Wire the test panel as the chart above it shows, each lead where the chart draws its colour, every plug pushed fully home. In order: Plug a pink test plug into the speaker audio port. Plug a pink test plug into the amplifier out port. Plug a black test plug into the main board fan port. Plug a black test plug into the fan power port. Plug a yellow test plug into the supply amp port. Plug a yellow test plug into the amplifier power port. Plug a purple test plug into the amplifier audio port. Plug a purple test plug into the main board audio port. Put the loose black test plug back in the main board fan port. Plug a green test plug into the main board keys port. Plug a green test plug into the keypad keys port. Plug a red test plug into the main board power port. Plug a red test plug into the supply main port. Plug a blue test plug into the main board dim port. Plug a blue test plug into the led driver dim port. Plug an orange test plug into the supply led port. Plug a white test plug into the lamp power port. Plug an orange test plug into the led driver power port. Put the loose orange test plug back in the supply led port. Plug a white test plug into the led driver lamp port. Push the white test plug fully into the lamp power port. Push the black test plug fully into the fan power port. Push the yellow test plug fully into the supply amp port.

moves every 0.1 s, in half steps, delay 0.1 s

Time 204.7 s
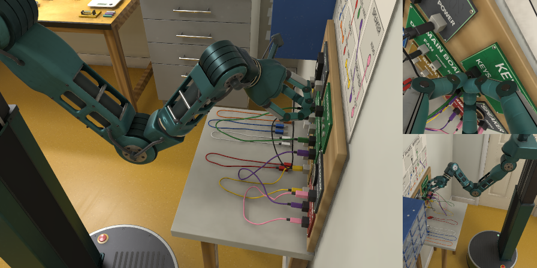C544 R548617392581558499516475405001t500487651i499499645m489506651e459626382

hold
R522504495
R527506495
hold
hold
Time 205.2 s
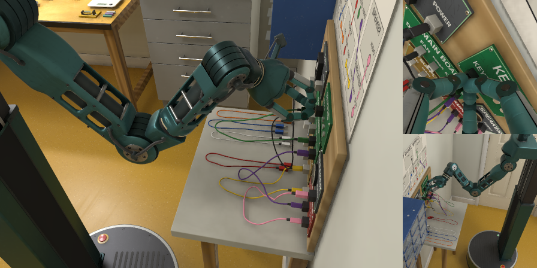C544 R550617391582558498516475404000t500489651i500500646m491505650e460626382

Ri493496495
Rt500510495i497498498m513493493
Rt500505498i502501502m507496497
Rt500499502i508505507m497502502
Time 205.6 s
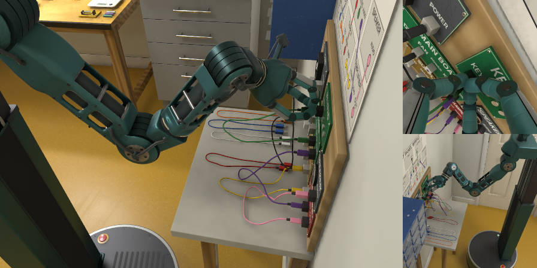C544 R550616391582557498516475404000t500489651i500500646m491505651e460626382

Rt500502502i506503507
R507508500t500503501
Rt500505500i499499502
Rt500506499
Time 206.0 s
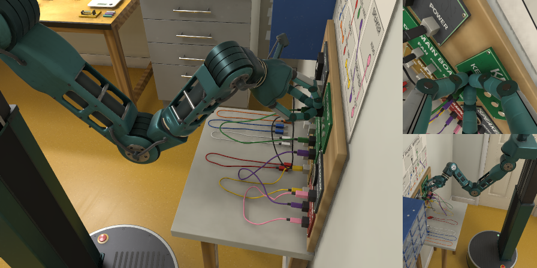C544 R550616392582557499516475405004t500490653i506503653m488507652e460626382

Rt500506497i494497496m505497498
Rt500507496i493496495m506496497
R501508498t500506496
R494508501
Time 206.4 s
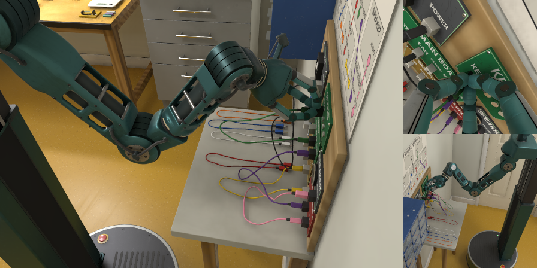C544 R550616391582557499516475405002t500490653i504502652m489507652e460626382

Rt500504497i497498497m504497497
R496508502t500499499i503502499m500500499
Rt500494500i509505500m496502501
Rt500493500i509505501m496503502
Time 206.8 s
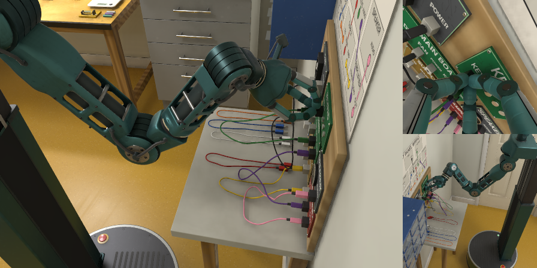C544 R550617391582557498516475405007t500487652i509505651m489506651e459626382

Rt500493501m495503503
Rt500497500
Ri502501500m496502501
Ri501501500
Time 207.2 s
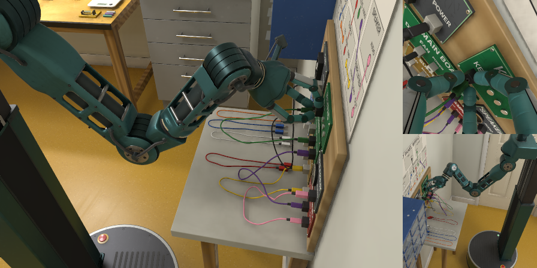C544 R550617392582558498516475405017t500483652i514508652m485509653e459626382

R493502503499508494500m498501500
R484504507499518487500m501500500
R479504508497516489500
R477502507
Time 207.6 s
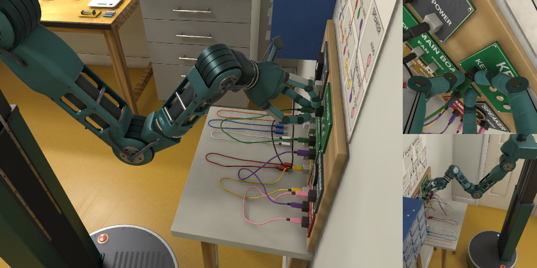C544 R546618393585552490506473404019t500483652i514508652m484509653e453630385

R483500504
Rm501499499
hold
Rm502499499
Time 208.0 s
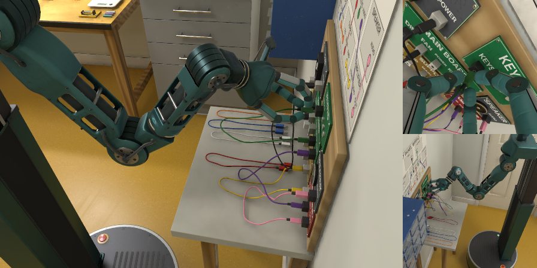C544 R545618393585553490506473404018t500483652i514508652m485509652e452631385

Ri496498500m504497500
Rm501500500
hold
Ri496498500
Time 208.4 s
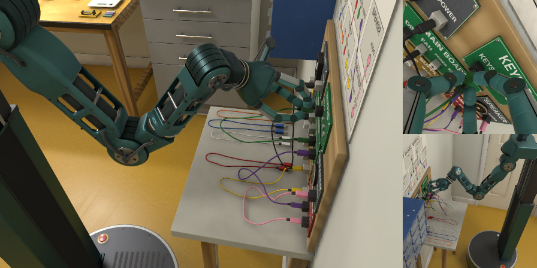C544 R545618393585553490506473404015t500482652i511506652m486508653e452631385

Ri496498500
Ri496498500
Ri496498500
Ri496498500
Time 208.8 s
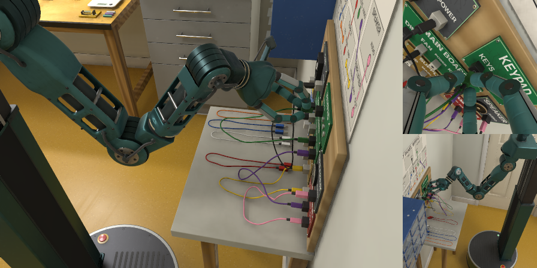C544 R545618393585552490506473404013t500482652i508504653m485509653e452631385

Rt500502499i497498498m504498498
R503502499t500505498i494496495m508495496
R508502498t500507497i491495494m511494495
R511500497t500508497i491495494m511494495
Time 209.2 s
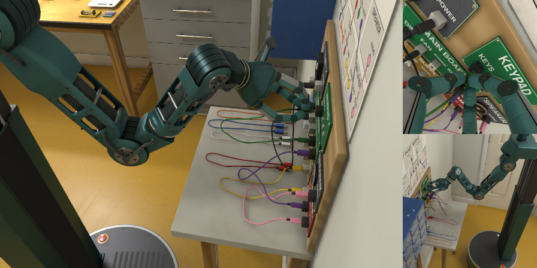C544 R545618393585552490506473404007t500485651i505503651m488507651e452631385

R513502499t500508497i490494494m512493494
R513504499t500509496i490494493m513492492
R515506498t500510495i490494493m515491490
R517506499t500511494i490494493m517490489
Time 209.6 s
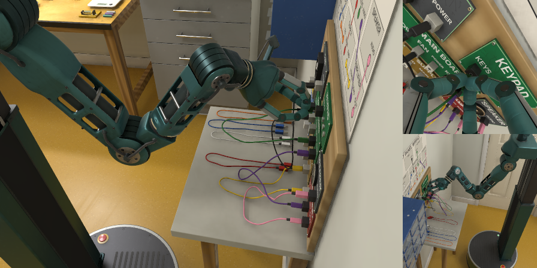C544 R547617392585552490505473404000t500488650i501500648m490506650e453630385

R517506499t500511494i487492490m517490489
R515508498
R514508500t500495502i507504504m496502502
Rt500501500i499500500m504498498
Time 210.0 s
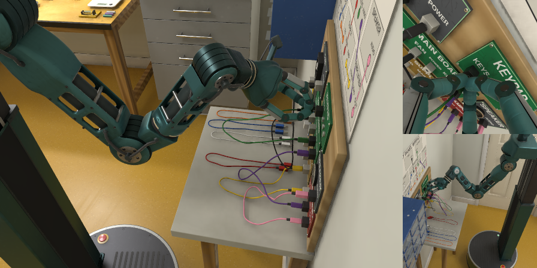C544 R548617392585552490505473404000t500488650i501500648m490506650e454629385

Rt500508496i491495494m512493493
Rt500514493i484491488m518490489
Rt500512494i486492490m516491491
R502502501t500509495i489493492m513492492
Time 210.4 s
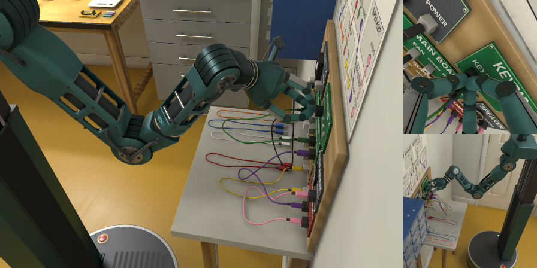C544 R549617392585552490505473404000t500488650i502501649m490506650e455629385

R499500502500500500500t500508496i490494493m512493493
Rt500504498i496498497m507496496
R499500502t500498501i507504501m499500500
Rt500494502i514508503m495503502
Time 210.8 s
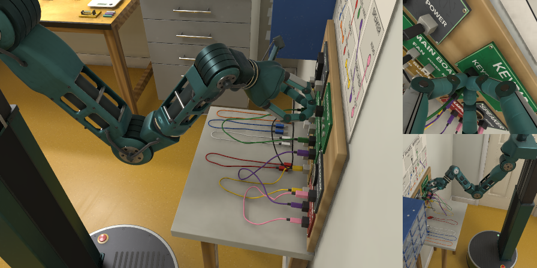C544 R549617392585552490505473404002t500487651i503501649m490506650e455629385

R500500500t500494502m494503502
Rt500494502m494504503
Rt500497501i505503501m494504502
Rt500499500m497501501
